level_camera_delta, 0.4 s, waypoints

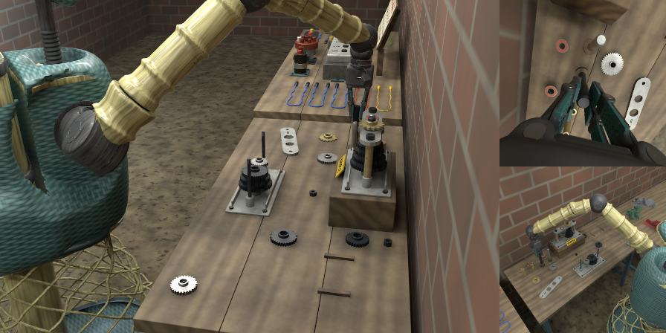R 324 631 1652, -2 100 0, -97 -2 22, 18. Base. Camera 784, -1 44 90, 100 3 0

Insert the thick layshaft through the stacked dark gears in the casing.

R471448477500500500482 B500500500
